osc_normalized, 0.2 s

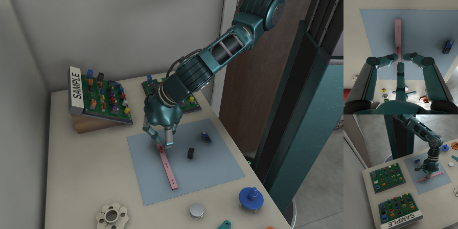R 329 191 824, 0 -1 -100, -99 14 -1, 15, tips 0 -16 153, 14 8 152, -14 8 153. Base. Camera 274 686 1370, 5 -74 -67, -100 -6 0

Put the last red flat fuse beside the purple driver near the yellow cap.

[-0.002, 0.001, -0.014, 0.009, 0.003, 0.003, 0.79, 0.000, 0.000, 0.000, 0.000, 0.000, 0.000, 0.000, 0.000, 0.000, 0.000, 0.000, 0.000]
